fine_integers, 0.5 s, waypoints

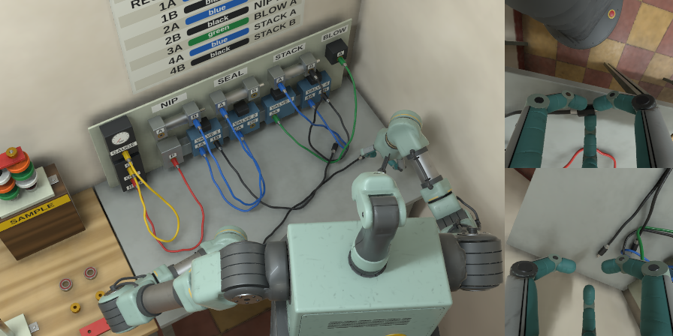R 555 -184 99, 29 4 -96, 78 57 26, 41, tips 0 -29 132, 24 14 133, -25 14 132. L 222 252 29, 0 1 -100, -93 36 0, 14, tips 0 15 129, 12 -5 131, -15 -6 132. Base. Camera -454 222 1761, 51 -2 -86, -5 -100 -1
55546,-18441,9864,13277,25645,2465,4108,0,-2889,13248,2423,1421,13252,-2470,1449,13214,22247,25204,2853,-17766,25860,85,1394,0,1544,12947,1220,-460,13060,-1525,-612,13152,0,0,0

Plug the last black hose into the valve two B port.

58051,-17262,6889,4162,29095,2256,4169,0,-2884,13248,2441,1440,13264,-2513,1450,13197,22232,25217,2857,-17765,25861,80,13,0,1281,12792,267,-667,12562,-217,65,12257,1,0,-1
